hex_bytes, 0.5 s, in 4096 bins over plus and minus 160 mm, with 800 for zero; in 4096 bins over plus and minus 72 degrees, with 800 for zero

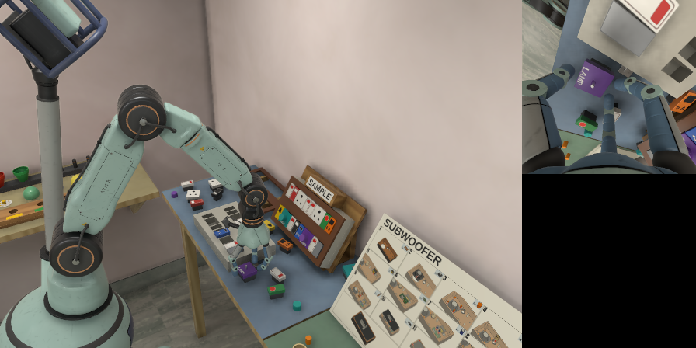R -40 896 1005, 0 100 0, 87 0 50, 49, tips 0 -62 146, 15 9 147, -15 9 147. Base. Camera 1735, -1 51 86, 100 2 0

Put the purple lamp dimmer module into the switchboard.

7FE803838800800800B048008528007CC7DE80082C7E7800800800800
